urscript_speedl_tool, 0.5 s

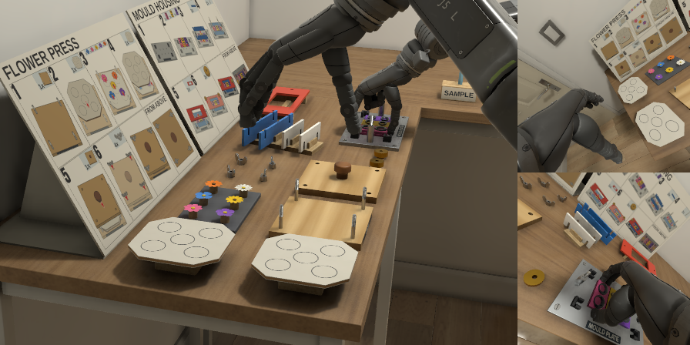R 252 518 1583, -1 100 0, -96 -1 27, 53, tips 15 12 124, 24 80 125, 6 80 125, -10 42 56, -22 42 51. L 59 282 885, 0 100 0, 97 0 -26, 96, tips 15 12 123, 21 -106 124, 4 -106 125, -13 -107 122, -28 -104 102. Base. Camera 1340, 1 37 93, 100 -3 0

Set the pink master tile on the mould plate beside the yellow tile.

speedl(in_tool([0.000, 0.000, 0.000, 0.00, 0.00, 0.00]), a=5) # right
rq_move(78) # right
set_thumb([-0.002, -0.051, 0.004]) # right
set_index([0.002, 0.029, 0.002]) # right
set_middle([0.001, 0.032, 0.002]) # right
set_ring([0.001, 0.000, 0.006]) # right
set_little([0.000, -0.004, 0.004]) # right
speedl(in_tool([0.000, 0.000, 0.000, 0.00, 0.00, 0.00]), a=5) # left
rq_move(0) # left
set_thumb([0.000, 0.000, 0.000]) # left
set_index([0.000, 0.000, 0.000]) # left
set_middle([0.000, 0.000, 0.000]) # left
set_ring([0.000, 0.000, 0.000]) # left
set_little([0.000, 0.000, 0.000]) # left
set_base([0.000, 0.000, 0.000])
